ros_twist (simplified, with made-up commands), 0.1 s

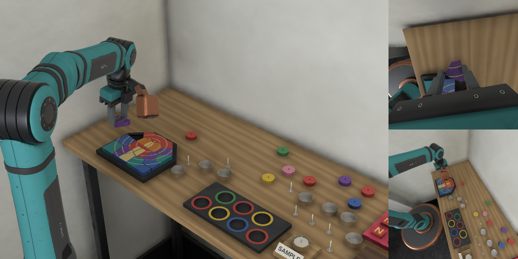R 532 297 68, -1 14 -99, 100 8 0, 42. Camera -423 -929 992, 61 58 -54, 67 -74 -3

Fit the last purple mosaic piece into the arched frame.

twist: {linear: {x: 0.015, y: -0.044, z: -0.001}, angular: {x: -0.04, y: 0.01, z: 1.44}}
gripper: {position: 0.031}
